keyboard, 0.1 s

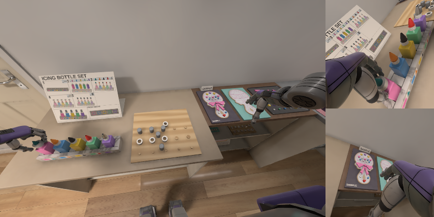R 394 367 312, 0 100 0, 34 0 94, 96, tips 15 -12 123, 21 106 124, 4 106 125, -13 107 122. L -589 491 213, 0 100 -1, -47 -1 -88, 36, tips 14 -19 125, 24 -71 126, 6 -70 126, -10 -43 56. Base. Camera 1429, 0 75 66, 100 0 0

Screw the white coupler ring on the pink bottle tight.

L> d1 q8 z5 middle 0 -1 -1 ring 0 -1 1
